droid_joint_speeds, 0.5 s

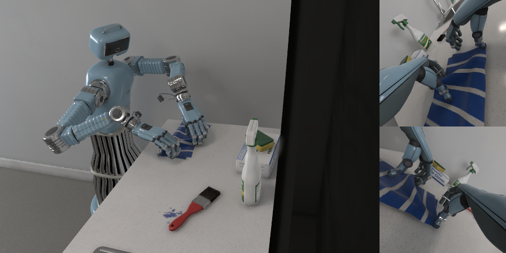R joints 2 79 25 120 54 -60 38, 553 -415 25, 17 -2 -98, 98 -14 17, 60, tips 16 51 128, 25 127 127, 7 128 127, -11 128 122, -27 131 107. L joints 113 12 -74 59 78 -56 28, 613 -274 22, -6 11 -99, -68 73 13, 60, tips 16 -51 128, 25 -129 127, 7 -127 127, -11 -128 123, -27 -131 106. Torso joints 253. Camera 1051 -1419 758, -32 81 -49, 94 32 -8

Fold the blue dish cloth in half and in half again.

[0.00, 0.00, 0.00, 0.00, 0.00, 0.00, 0.00, 0.37, -0.002, -0.013, -0.002, 0.000, 0.012, 0.000, 0.000, 0.012, 0.000, 0.000, 0.011, 0.000, 0.000, 0.012, 0.000, 0.00, 0.00, 0.00, 0.00, 0.00, 0.00, 0.00, 0.45, 0.000, 0.000, 0.000, 0.000, 0.002, 0.001, 0.000, 0.000, 0.000, 0.000, 0.000, 0.000, 0.000, 0.000, 0.000, 0.000]
